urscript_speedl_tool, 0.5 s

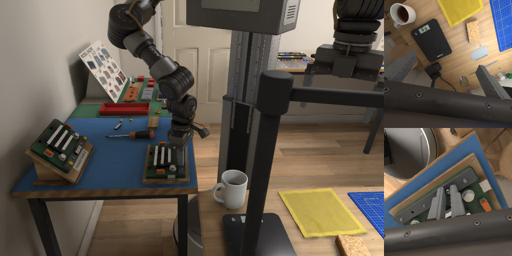R -26 544 789, 0 100 0, -32 0 -95, 11. L 298 227 525, 0 100 0, 81 0 -59, 110. Camera 590, 1 47 88, 100 -2 0

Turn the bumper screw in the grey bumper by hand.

speedl(in_tool([0.000, 0.002, 0.000, 0.00, 0.00, 0.84]), a=5) # right
rq_move(254) # right
speedl(in_tool([0.000, 0.000, 0.000, 0.00, 0.00, 0.00]), a=5) # left
rq_move(0) # left
